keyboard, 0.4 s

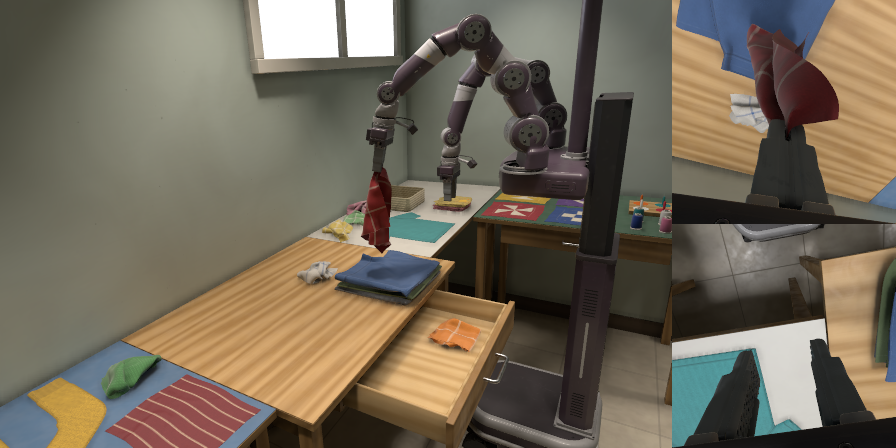R 400 473 1634, 0 100 0, -52 0 -85, 41. L 110 287 1365, -18 98 3, -37 -4 -93, 2. Base. Camera 1485, -2 32 95, 100 7 0

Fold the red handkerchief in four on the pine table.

L> z3 B 2 119 -0.1
